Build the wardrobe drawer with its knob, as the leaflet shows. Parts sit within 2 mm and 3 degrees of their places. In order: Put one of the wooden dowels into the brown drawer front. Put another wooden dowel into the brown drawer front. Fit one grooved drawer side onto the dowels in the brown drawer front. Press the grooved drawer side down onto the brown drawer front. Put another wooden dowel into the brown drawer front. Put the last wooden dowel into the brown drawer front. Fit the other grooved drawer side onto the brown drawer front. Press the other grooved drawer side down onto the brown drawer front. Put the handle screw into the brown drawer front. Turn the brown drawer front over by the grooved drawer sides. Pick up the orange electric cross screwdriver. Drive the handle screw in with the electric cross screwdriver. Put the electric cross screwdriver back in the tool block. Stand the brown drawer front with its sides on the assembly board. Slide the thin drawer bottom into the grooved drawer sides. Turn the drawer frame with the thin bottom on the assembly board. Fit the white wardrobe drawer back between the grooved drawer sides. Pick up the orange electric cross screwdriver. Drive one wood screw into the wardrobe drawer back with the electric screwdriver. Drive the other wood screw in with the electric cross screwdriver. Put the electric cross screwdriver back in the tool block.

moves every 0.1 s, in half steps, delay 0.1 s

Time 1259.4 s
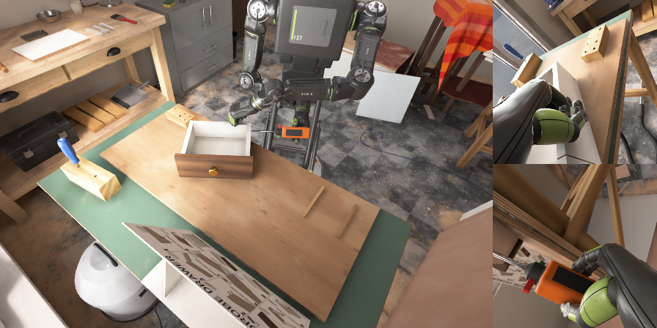C548 R553674456472453416502587451036t513522624i523572625m504572625r490543556l478542551e509674551 L495673462483598499598517499000t535435602i521458564m506460564r490463559l478462554e601625464

hold
hold
hold
hold
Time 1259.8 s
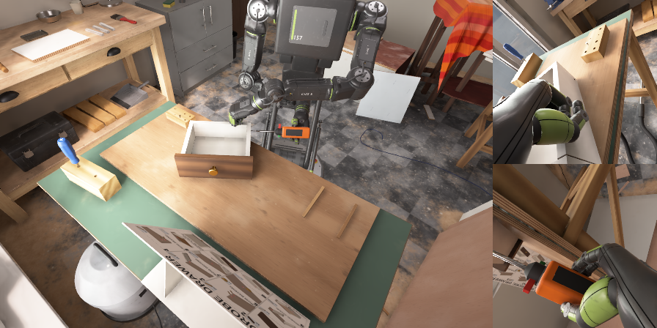C548 R553674456472453416502587451036t513522624i523572625m504572625r490543556l478542551e508674551 L495673462483599499599517499000t535435602i521458564m505460564r490463559l478462554e601625464

hold
hold
R486498496 Lm500501500
hold
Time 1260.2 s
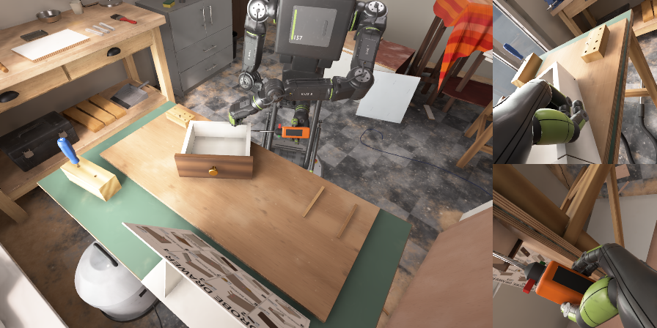C548 R553674456472453416502587451036t513522624i523572625m504572625r490543556l478542551e508674551 L495673462483599499599517499000t535435602i521458564m505460564r490463559l478462554e601625464

Lm501500500
Lm501500499
hold
hold
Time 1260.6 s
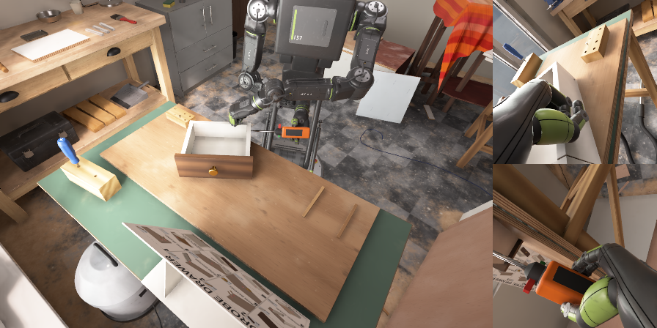C548 R553674456472453416502587451036t513522624i523572625m504572625r490543556l478542551e508674551 L494673462483599499599517499000t535435602i521458564m506460564r490463559l478462554e601625464

hold
R486500498
hold
Lm499499500
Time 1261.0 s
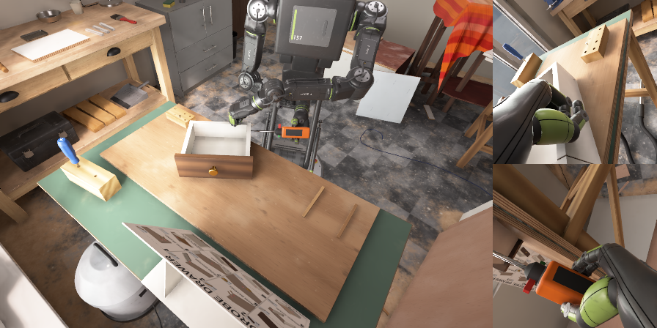C548 R553674456472453416502587451036t513522624i522572625m504572625r490543556l478542551e508674551 L494673462483599499599517499000t535435602i521458564m506460564r490463559l478462554e601625464

R486498496
hold
hold
hold
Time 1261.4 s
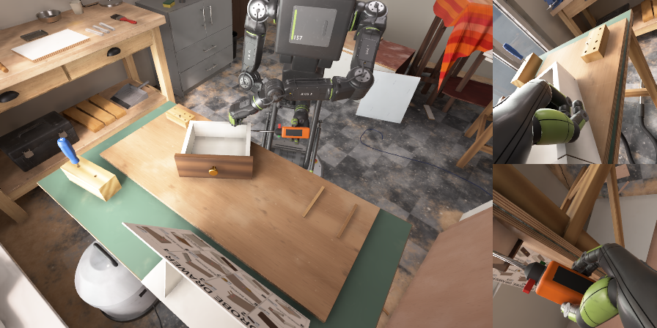C548 R553674456472453416502587451036t513522624i523572625m504572625r490543556l478542551e508674551 L495673462483599499599517499000t535435602i521458564m505459564r490463559l478462554e601625464

R484500498
hold
Lm501501499
hold
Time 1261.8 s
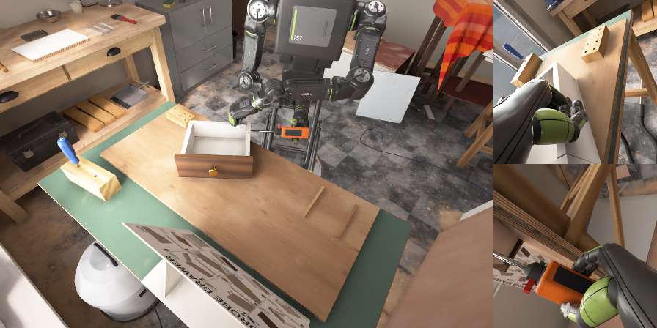C548 R552674456472453416502587451036t513522624i523572625m504572625r490543556l478542551e508674551 L494673462483599499599517499000t535435602i521458564m505459565r490463559l478462554e601625464

R488498496
hold
hold
Lm500501498
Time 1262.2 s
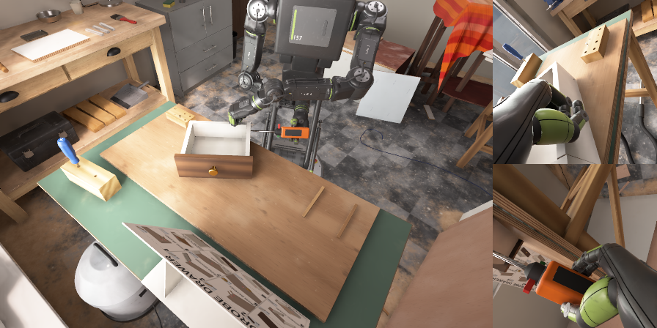C548 R552674456472453416502587451036t513522624i523572625m504572625r490543556l478542551e508674551 L494673462483599499599517499000t535435602i521458564m506460565r490463559l478462554e601625464

R486498498498500500500
hold
hold
hold
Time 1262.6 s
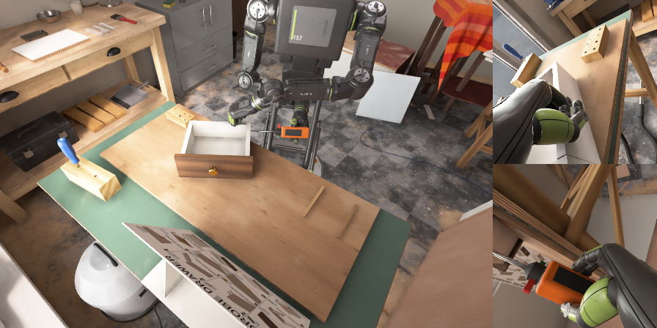C548 R552674456473453416502587451036t513522624i522572625m504572625r490543556l478542551e508674551 L494673462483599499599517498000t535435602i521458564m506460564r490463559l478462554e601625464

R488500496 Lm499501498
hold
hold
R488498498
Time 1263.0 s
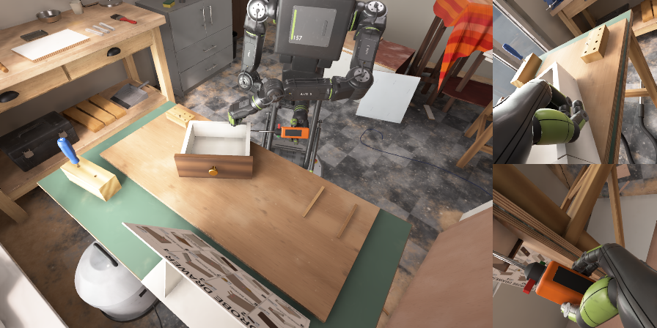C548 R552674456473453416502587451036t513522624i523572625m504572625r490543556l478542551e508674551 L494673462483599499599517499000t535435602i521458564m505460564r490463559l478462554e601625464

hold
hold
Lm501500497
hold
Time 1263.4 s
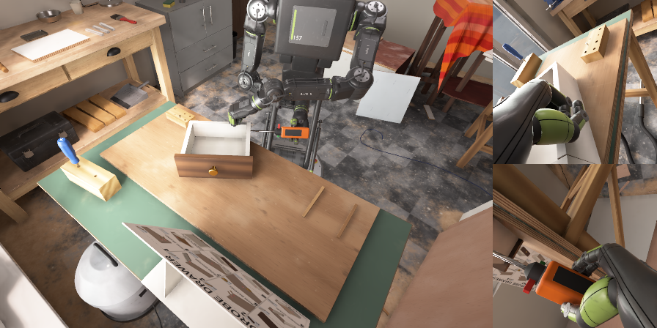C548 R552674456473453416502587451036t513522624i523572625m504572625r490543556l478542551e508674551 L494673462483599499599517499000t535435602i521458564m505460564r490463559l478462554e601625464

hold
hold
hold
Lm500501498
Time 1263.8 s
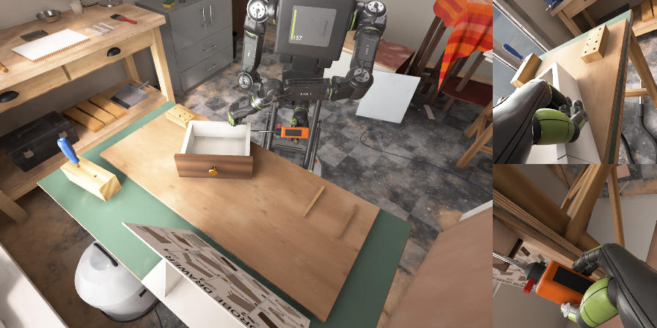C548 R552674456473453416502587451036t513522624i523572625m504572625r490543556l478542551e508674551 L494673462483599499599517498000t535435602i521458564m506459564r490463559l478462554e601625464

hold
hold
hold
hold
